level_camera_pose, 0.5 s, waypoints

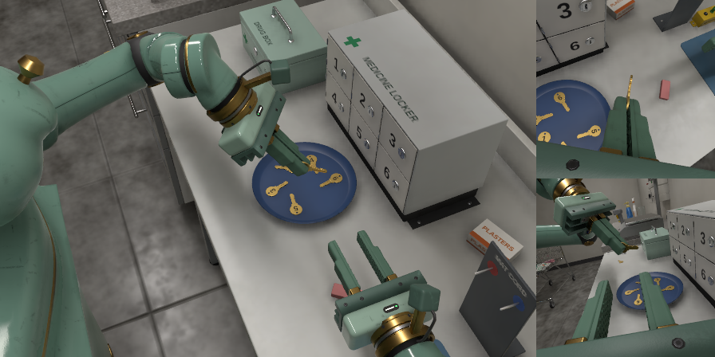R 74 641 398, -35 1 94, 94 -1 35, 30. L 13 634 535, 64 74 -19, -29 0 -96, 2. Camera 800, -4 78 63, 100 5 0
R518660349465501594594499535030 L503659384564574481471500404002

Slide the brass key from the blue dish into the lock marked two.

R517663367517500599599500483030 L514659405564575516524501403000
